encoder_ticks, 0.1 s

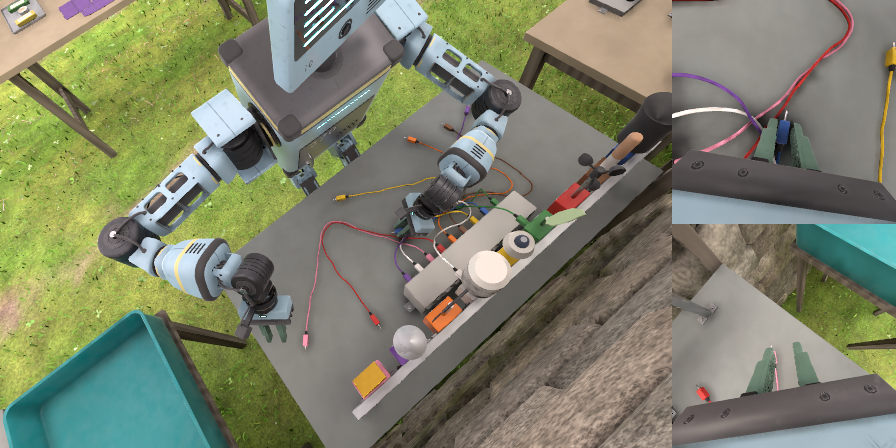R joints 115 86 -91 128 60 -84 82, 443 -468 138, 38 -31 -87, -63 -78 0, 26. L joints 91 24 -83 102 88 -70 -45, 398 -25 16, -24 -44 -87, -88 47 0, 20. Torso joints 414. Base. Camera 681 -303 972, -40 14 -90, 61 78 -16
3360,3031,1012,3499,2727,1090,2978,26,3086,2318,1107,3213,3049,1253,1538,20,414,0,0,2048

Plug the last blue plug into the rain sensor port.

3360,3031,1012,3499,2727,1091,2978,26,3086,2317,1107,3213,3049,1253,1538,0,414,0,0,2048
